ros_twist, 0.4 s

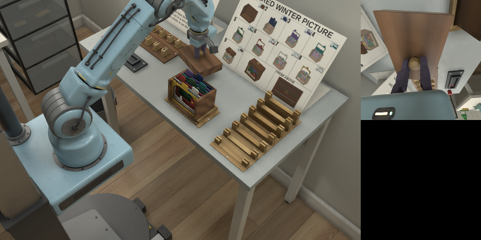R 606 39 104, 0 0 -100, -100 -5 0, 22. Camera -168 -731 1040, 42 48 -77, 74 -67 -1

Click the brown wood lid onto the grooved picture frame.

twist: {linear: {x: -0.069, y: -0.107, z: 0.184}, angular: {x: 0.00, y: -0.01, z: 0.18}}
gripper: {position: 0.000}
